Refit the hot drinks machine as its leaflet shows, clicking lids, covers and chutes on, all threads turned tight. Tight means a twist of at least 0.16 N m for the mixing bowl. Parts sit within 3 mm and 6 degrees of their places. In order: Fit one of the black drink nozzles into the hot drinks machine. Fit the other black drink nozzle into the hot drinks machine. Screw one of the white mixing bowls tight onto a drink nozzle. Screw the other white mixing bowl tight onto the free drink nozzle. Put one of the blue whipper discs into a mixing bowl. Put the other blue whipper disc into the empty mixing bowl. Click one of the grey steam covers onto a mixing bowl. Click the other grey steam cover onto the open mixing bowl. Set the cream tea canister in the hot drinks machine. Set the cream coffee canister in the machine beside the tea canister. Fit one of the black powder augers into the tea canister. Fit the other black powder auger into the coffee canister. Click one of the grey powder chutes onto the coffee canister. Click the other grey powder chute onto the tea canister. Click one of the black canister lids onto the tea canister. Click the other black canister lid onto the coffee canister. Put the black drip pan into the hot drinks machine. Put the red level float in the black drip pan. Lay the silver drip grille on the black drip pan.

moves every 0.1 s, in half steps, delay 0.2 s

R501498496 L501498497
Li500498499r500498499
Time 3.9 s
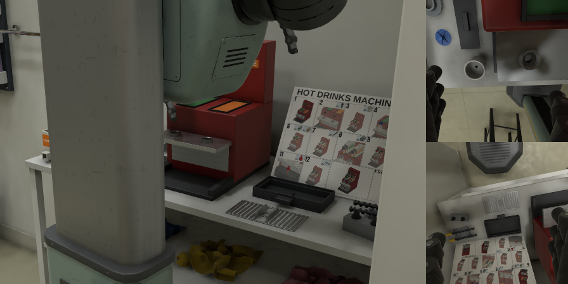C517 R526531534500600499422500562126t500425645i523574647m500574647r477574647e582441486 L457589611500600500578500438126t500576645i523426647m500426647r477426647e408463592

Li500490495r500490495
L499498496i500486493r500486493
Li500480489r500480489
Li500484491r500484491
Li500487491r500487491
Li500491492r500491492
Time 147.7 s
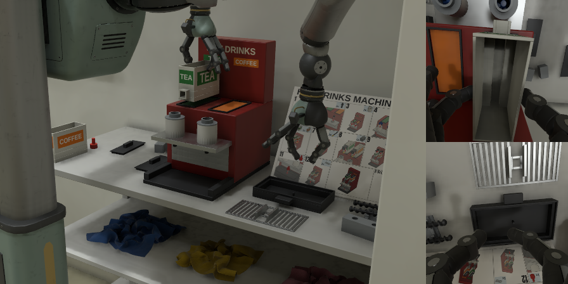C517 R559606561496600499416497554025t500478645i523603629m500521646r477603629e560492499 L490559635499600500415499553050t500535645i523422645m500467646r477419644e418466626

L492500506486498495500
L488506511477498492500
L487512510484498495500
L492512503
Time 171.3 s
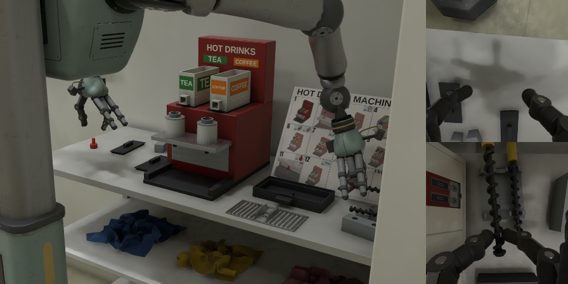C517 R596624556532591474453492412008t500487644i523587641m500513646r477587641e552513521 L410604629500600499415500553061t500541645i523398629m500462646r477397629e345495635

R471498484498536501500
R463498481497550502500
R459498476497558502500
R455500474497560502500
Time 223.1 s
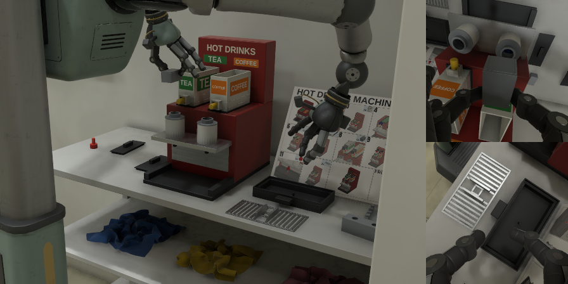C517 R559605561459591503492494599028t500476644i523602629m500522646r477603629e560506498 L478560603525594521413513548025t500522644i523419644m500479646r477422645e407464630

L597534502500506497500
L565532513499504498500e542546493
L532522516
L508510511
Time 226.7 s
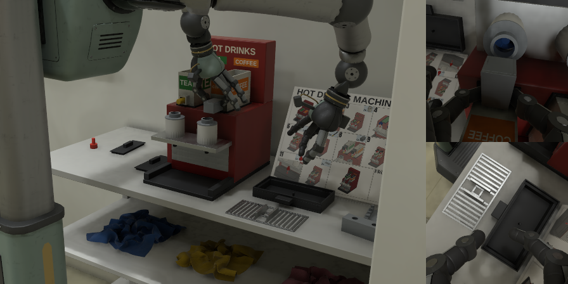C517 R559605560459591503492494599028t500476644i523602629m500522646r477603629e560506499 L502580604524595521415511552025t500522643i523421645m500479645r477422645e428480625

L496490498
L496488498
L494490499502500499500
hold
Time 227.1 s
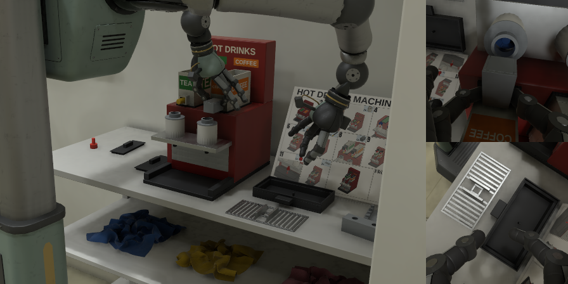C517 R560606561459591502492494600028t500476644i523602629m500522646r477603629e560506499 L502579604524595520415510552025t500522643i523422645m500480646r477422645e428479625

hold
L497500500t500471487m500543475
L497504500t500488496m500519493
Lt500501500m500500501
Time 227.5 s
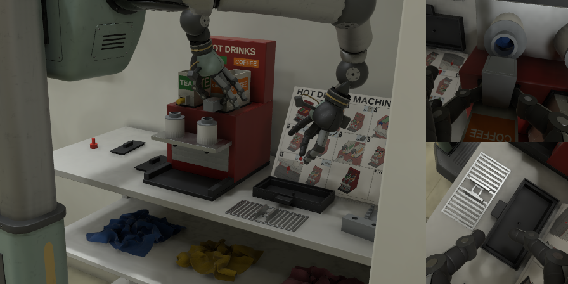C517 R559605561459591503492494600028t500476644i523602629m500522646r477603629e560506498 L501578604525595521415511552025t500522643i523422645m500480646r477422645e427479625

hold
Lm500499500
Lt500500499
Lt500502500m500499499
Lt500503499m500498499
Lt500503500m500498499
Lt500501500
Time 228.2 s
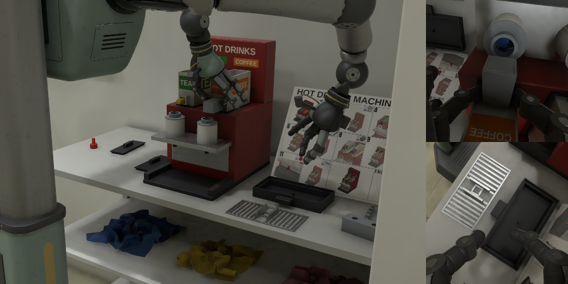C517 R559605561459591502492494600028t500476644i523602629m500522646r477603629e560506498 L501579604525595521415511552033t500527643i523422645m500476646r477422645e427479625

Lt500501501i500490495m500497501r500490495
Lt500501501i500486492r500485491
Li500483489r500484491
Lt500501501i500484489r500487491
Lm500499500r500489492
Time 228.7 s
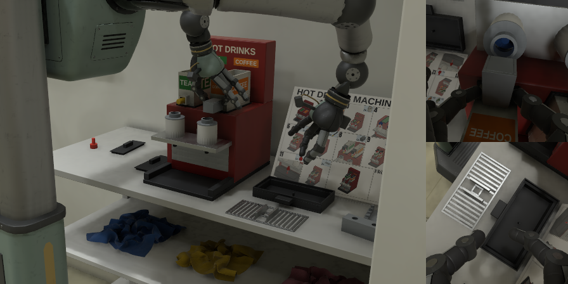C517 R559605561459591502492494600028t500476644i523602629m500522646r477603629e560506498 L501579604525595521415510552037t500528644i523413641m500473646r477412640e427479625

Li500492494r500495495
Lt500501500r500493494
Li500498498r500496496
L495494496
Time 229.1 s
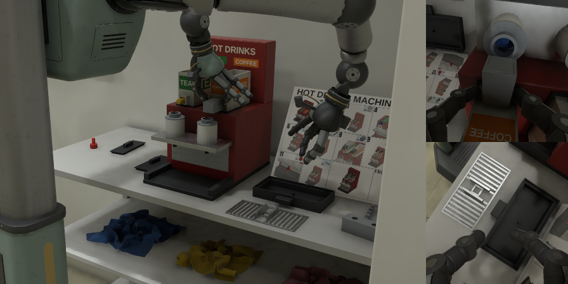C517 R559605561459591502492494600028t500476644i523602629m500522646r477603629e560506498 L501579604525595521415510552039t500529645i523399630m500472647r477400632e427479625

L488472484
L478446471t500501500m500499500
L465426474503506500500e479448498
L451424492505516504500e461442505
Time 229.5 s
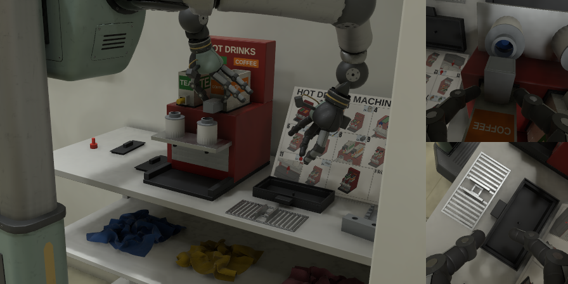C517 R559605561459591502492494600028t500476644i523602629m500522646r477603629e560506498 L500575602525595521415511552040t500530645i523398629m500472647r477398629e427478625

L427450530509532508500
L404482562514546512500
L393498578517552512500
L393500581518554514500e383496538
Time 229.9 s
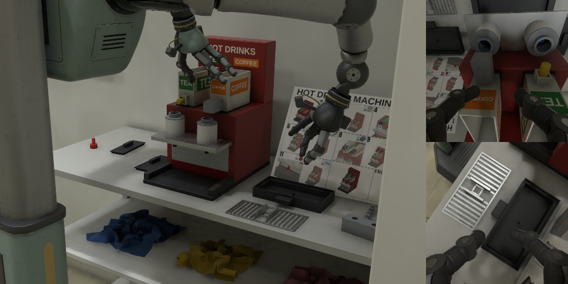C517 R560605560459591503492494599028t500476644i523602629m500522646r477603629e560506498 L488563604525594522426504567041t500530645i523398629m500471647r477398629e418467627

L397498576518554514500e382498526
L397500573518554514500e370502520
L400502573518554514500
L405506577519558516500
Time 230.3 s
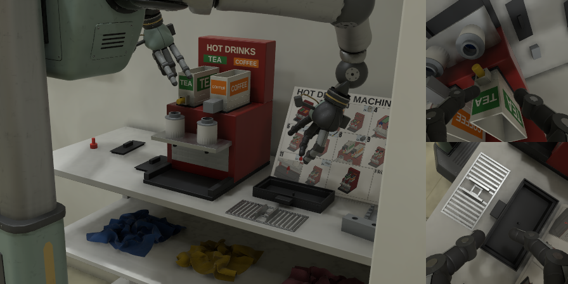C517 R559605561459591502492494600028t500476644i523602629m500522646r477603629e560506499 L465563621525594524459488590041t500530645i523398629m500471647r477398629e391466635

L427518570519560516500
L453528561520560517500
L482540549522560519500e485520504
L506548541522562519500e513516508
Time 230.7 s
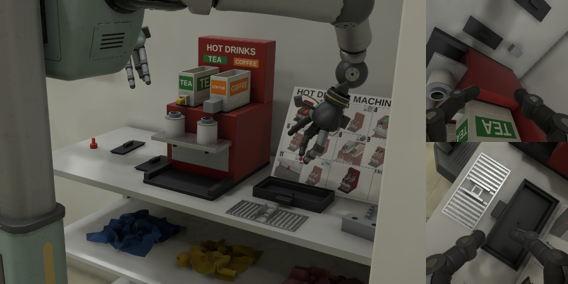C517 R559605561459591502492494600028t500476644i523602629m500522646r477603629e560506499 L446567638525593526508471595041t500530645i523398629m500471647r477398629e361472636

L519554536522562519500e531522512
L524556532520560517500e534540515
L526558531520560517500e534542515
L526558531520562517500e534536512
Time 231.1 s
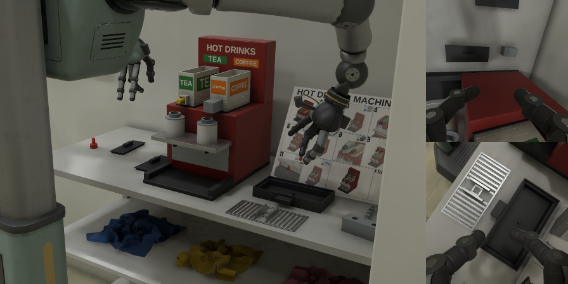C517 R559605561459591502492494600028t500476644i523602629m500522646r477603629e560506498 L449578647524593528554463576041t500530645i523398629m500471647r477398629e366478638

L524558532520562520500e533542510
L526556531520560520500e537544509
L526558531522560519500
L527556532520560517500e534540505
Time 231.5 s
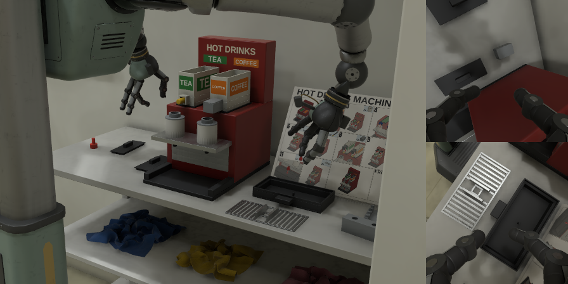C517 R559605561459591502492494600028t500476644i523602629m500522646r477603629e560506498 L455592654524592530586465537041t500530645i523398629m500471647r477398629e373487641

L524558532520560520500e540538503
L526558531520560520500e542540503
Re499502508 L526556531520560520500e542542499
L526556531521560522500e539546498
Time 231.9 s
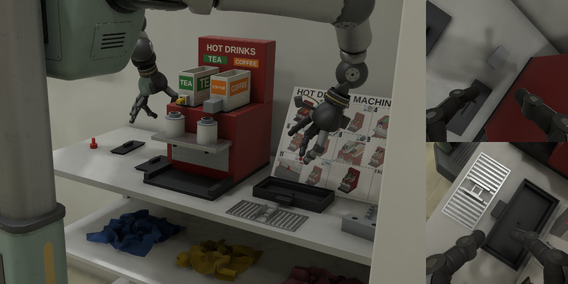C517 R559605561459591502492494600028t500476644i523602629m500522646r477603629e560506498 L460603661525591532597475496041t500530645i523398629m500471647r477398629e379493641

L524558532521560522500e539546495
L526558531519556518500e540546493
L519554526513538510500e531550492
L513546520506518505500e526544491
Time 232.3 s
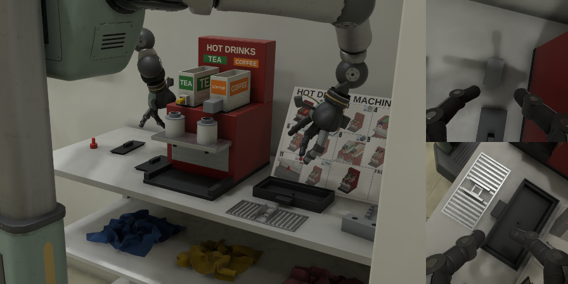C517 R559605561459591502492494600028t500476644i523602629m500522646r477603629e560506498 L466616668525591534587495451041t500530645i523398629m500471647r477398629e388502641

L506526511
hold
L497498500502500499500
hold
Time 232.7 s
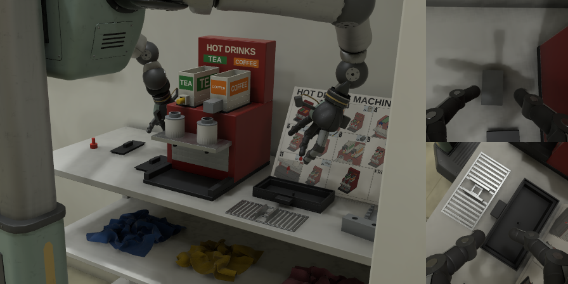C517 R559605561459591502492494600028t500476644i523602629m500522646r477603629e560506498 L469625672526590535580500440041t500530645i523398629m500471647r477398629e393510639

hold
L498520511500496500500
L500540523500492500500t500499500m500502500
L504544522500494500500t500495500m500505500
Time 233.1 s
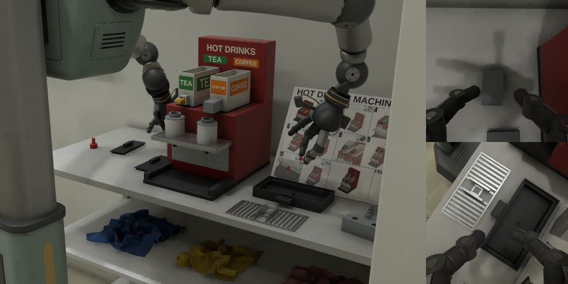C517 R559605561459591502492494599028t500476644i523602629m500522646r477603629e560506498 L469626673525590535581500441041t500530645i523398629m500471647r477398629e394511639

L506536515t500492500m500509500
L503520508t500489500m500511500
Lt500496499m500506498
Lt500485495i500504503m500524490r500503503
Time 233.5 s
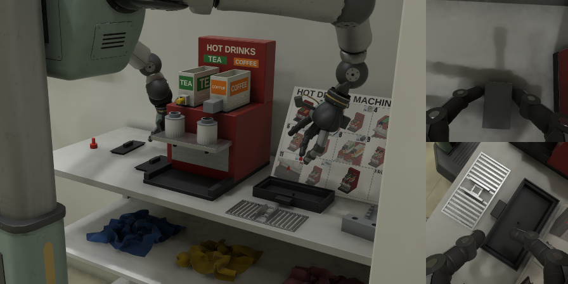C517 R559605561459591502492494600028t500476644i523602629m500522646r477603629e560506498 L470635677524590536582500443032t500526645i523398629m500477647r477398629e398517637

Lt500473487i500506505m500542476r500505504
Lt500464481i500506505m500550466r500506505
Lt500465481i500506505m500548467r500506505
Lt500465481i500506505m500549466r500506505
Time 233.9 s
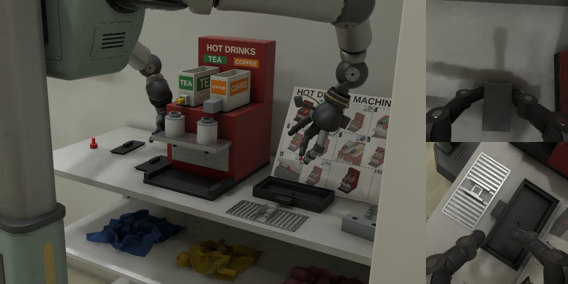C517 R559605561459591502492494600028t500476644i523602629m500522646r477603629e560506498 L470634677524590536582500443026t500523644i523402633m500480646r477402632e398517637

Li500507505r500507505
L499494498i500507504r500507505
L496472498i500507504r500507504
L495444494i500507504r500507504
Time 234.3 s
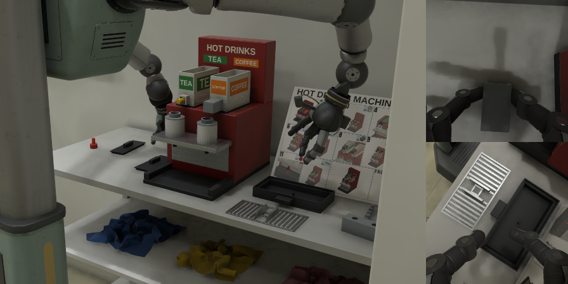C517 R559605561459591502492494600028t500476644i523602629m500522646r477603629e560506498 L471634677524590536582500443025t500522644i523409638m500479646r477408637e398517637

L488420481i500507504r500507504
L480408467500498500500i500507504r500507504
L475400456
L473396450
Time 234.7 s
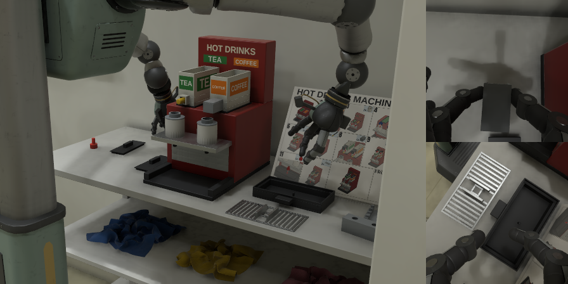C517 R559605561459591502492494600028t500476644i523602629m500522646r477603629e560506498 L469621674525590536582500443025t500522644i523417643m500479646r477416642e393510639

L471394449
L470392450498498501500i500502500r500502501e463436501
L471392449e468436497
L472394446500498500500e471442494
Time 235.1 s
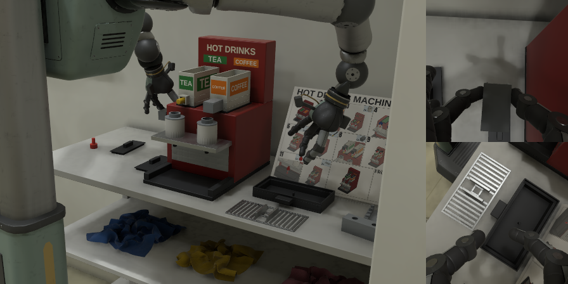C517 R559605561459591502492494600028t500476644i523602629m500522646r477603629e560506498 L463599664525590537583500444025t500522644i523420645m500479646r477420644e382496642

L472402436e480446493
L473414420498498501500
L478436401
L490458390498498501500
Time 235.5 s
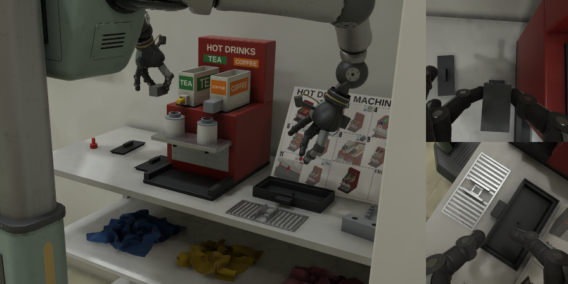C517 R559605561459591502492494600028t500476644i523602629m500522646r477603629e560506498 L457574649525590537584500445025t500522644i523422645m500479646r477421645e374480640

L522476393e595448483
L556486402500496503500e632436473
L581490414e647440456
L588496434e628466454
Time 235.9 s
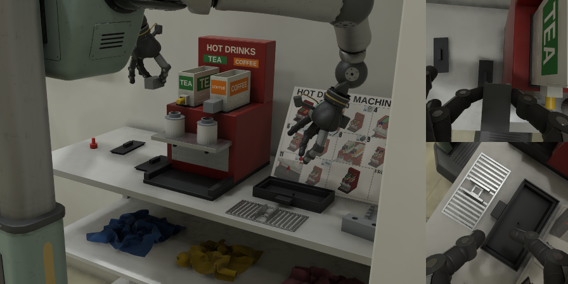C517 R559605561459591502492494600028t500476644i523602629m500522646r477603629e560506499 L461568627524590537585500447025t500522644i523422644m500479646r477421645e392470636

L571508464e586498471
L541516491499500498500e542514489
L514510505e514514499
L500502503e503504500
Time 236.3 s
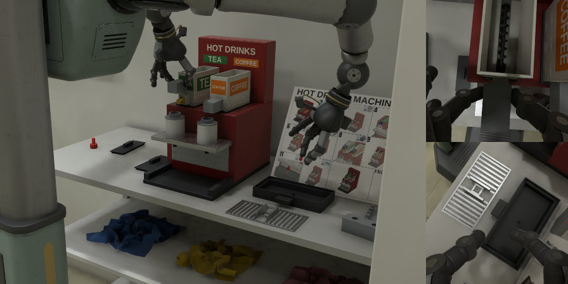C517 R560605560459591503492494599028t500476644i523602629m500522646r477603629e560506498 L477569618522590538585501447025t500522644i523422644m500479646r477421645e412466630

Le500502500
hold
L499500498501500502500
L504504495507502512500
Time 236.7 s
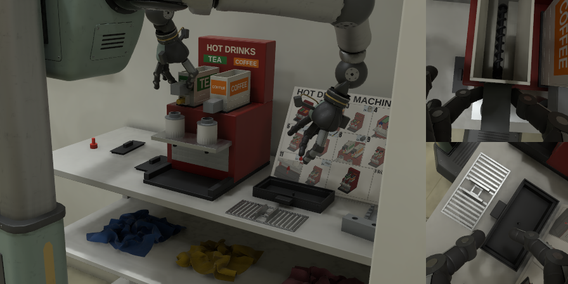C517 R559605561459591502492494599028t500476644i523602629m500522646r477603629e560506498 L478570618523590537585500447025t500522644i523422644m500479646r477421645e412466630

L507508492512502523500e575488456
L507508492514500522500e574482449
L504508495510500513500e549490463
L496506498505500506500e524496482
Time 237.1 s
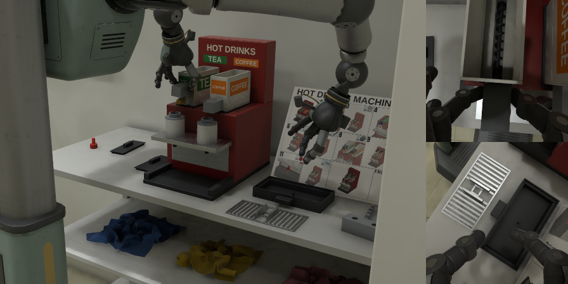C517 R560605561459591502492494599028t500476644i523602629m500522646r477603629e560506498 L479571617512589544584515447025t500522644i523422644m500479646r477421645e424464622

L492500503
L489498506499500498500
L491500504496500495500
L492500503493500488500
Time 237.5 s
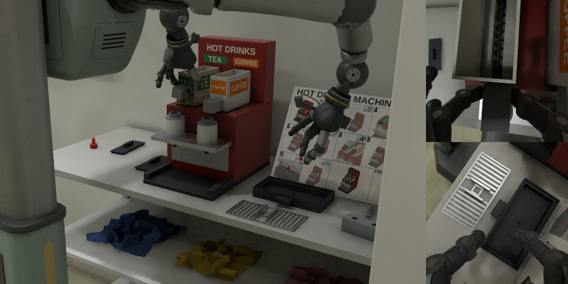C517 R559605561459591502492494600028t500476644i523602629m500522646r477603629e560506498 L479572617509589545583518447025t500522644i523422644m500479646r477421645e427463620

L491502502488500481500
L491504502488500481500
L492504503492500486500e457524533
L494502502497500492500e477522520
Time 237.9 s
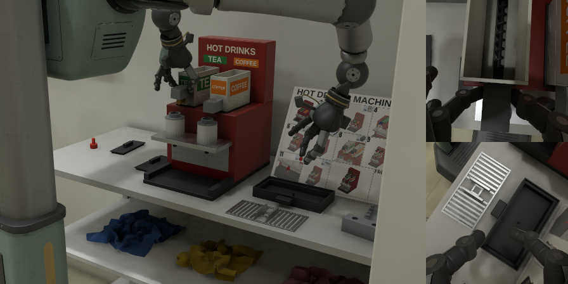C517 R560605561459591502492494599028t500476644i523602629m500522646r477603629e560506499 L478573618518590540584506447025t500522644i523422644m500479646r477421645e420464625

hold
hold
hold
hold
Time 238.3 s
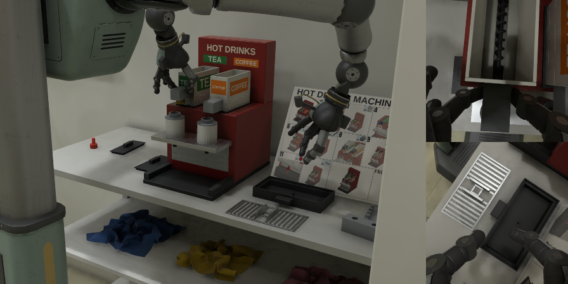C517 R559605561459591502492494600028t500476644i523602629m500522646r477603629e560506498 L478574618523590538585501447025t500522644i523422644m500479646r477421645e414467629

hold
L496500501
hold
hold
hold
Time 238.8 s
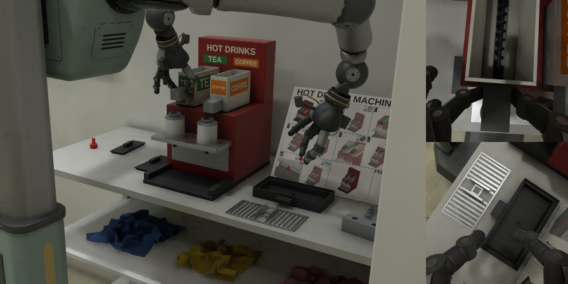C517 R559605561459591502492494600028t500476644i523602629m500522646r477603629e560506498 L478574618523590538584501447025t500522644i523422644m500479646r477421645e414467629

L498514501
L500530503
L500532503
L501526504
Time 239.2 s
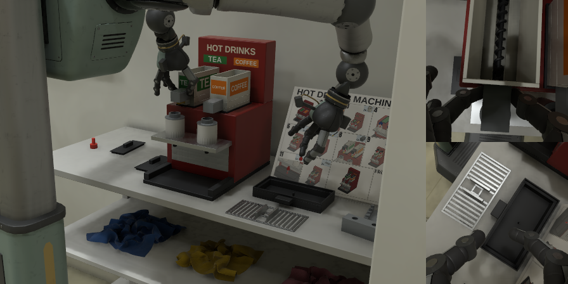C517 R559605561459591502492494599028t500476644i523602629m500522646r477603629e560506498 L478577619522590538584501446025t500522644i523422644m500479646r477421645e415470629

L502524506
L500530507
L500530510498500501500
hold
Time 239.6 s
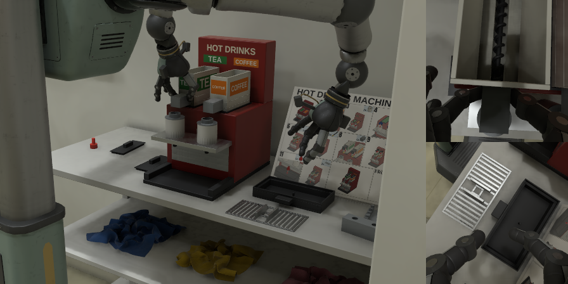C517 R559605560459591503492494599028t500476644i523602629m500522646r477603629e560506499 L478580618523589538584501446025t500521643i523422644m500478645r477421645e416472630

hold
hold
L497508502
L496492498500500500500
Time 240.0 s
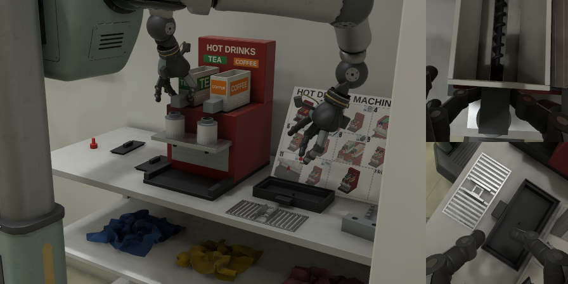C517 R559605560459591503492494599028t500476644i523602629m500522646r477603629e560506499 L478580619523590538584501446025t500520642i523422644m500478645r477421645e416472630

L496490498
L496492498502500499500
hold
hold
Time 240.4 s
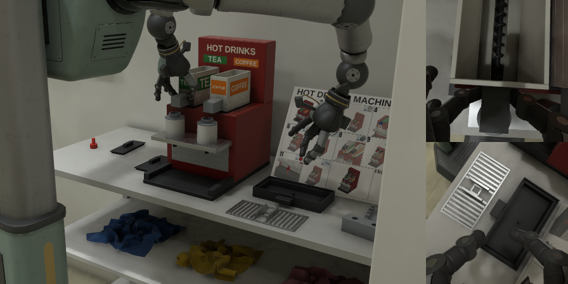C517 R560605561459591502492494600028t500476644i523602629m500522646r477603629e560506499 L478579619522590538584501446025t500521643i523422644m500478645r477421645e416471629

L499500498t500471486i500500501m500545474
L497504500t500487496i500500501m500521493
Lt500501500i500501500m500501500
Li500501500m500499500
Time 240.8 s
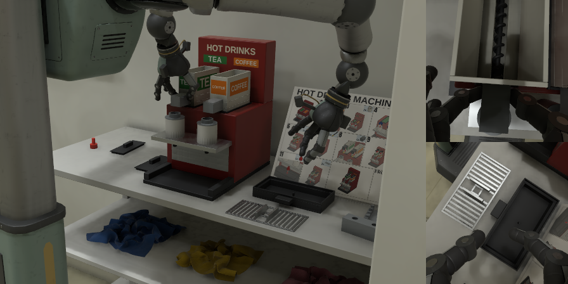C517 R559605561459591503492494600028t500476644i523602629m500522646r477603629e560506498 L478579618523590538584502446025t500521643i523421645m500478645r477421645e416471629

L497500500
Lt500500499
Lt500502500i500498499m500499500r500498499
Lm500498500
Lt500502500i500498499
Lt500501500m500499500
Lt500501500i500493496r500494497
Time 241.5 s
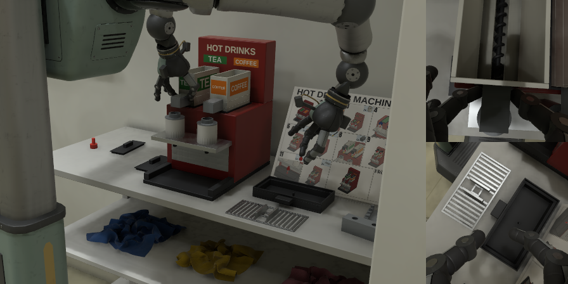C517 R559605561459591502492494600028t500476644i523602629m500522646r477603629e560506498 L478579618523590538584502446033t500525643i523421644m500475646r477420644e416471629

Lt500502501i500487493m500499500r500487492
Lt500503502i500482489m500498501r500484489
Li500485490r500485489
Lt500503501i500489492r500489492
Lr500493495
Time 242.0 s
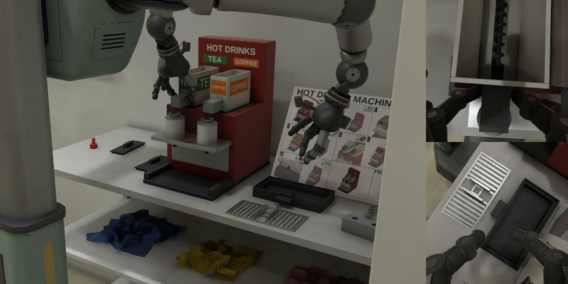C517 R559605561459591502492494599028t500476644i523602629m500522646r477603629e560506498 L478579618523590538584501446037t500528644i523407637m500473646r477407637e416471629

Li500496497
Li500497498r500499499
L495496496
L485478486499496498500
